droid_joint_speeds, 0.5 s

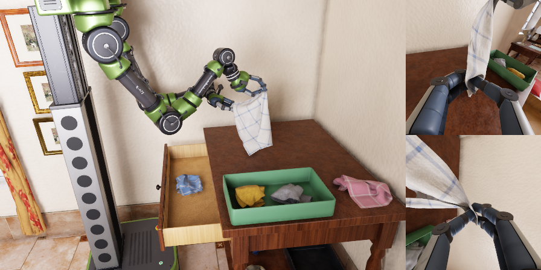R joints -18 25 110 -9 -110 2, 698 -67 1127, 90 11 -42, 40 15 90, 0, tips 0 -3 145, 12 5 147, -12 1 146. L joints 10 9 89 82 -100 23, 607 90 982, 64 -71 -29, -72 -68 11, 0, tips 0 3 141, 12 -4 144, -12 -5 143. Torso joints 651. Base. Camera 258 -1309 1542, 12 89 -43, 99 -16 -5

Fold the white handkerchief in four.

[-0.12, -0.11, -0.08, -0.53, 0.30, -0.47, 1.00, 0.000, 0.000, 0.000, 0.000, 0.000, 0.000, 0.000, 0.000, 0.000, 0.02, -0.11, 0.32, -0.10, 0.02, 0.36, 1.00, 0.000, 0.000, 0.000, 0.000, 0.000, 0.000, 0.000, 0.000, 0.000, 0.000, 0.000, 0.000, 0.000]
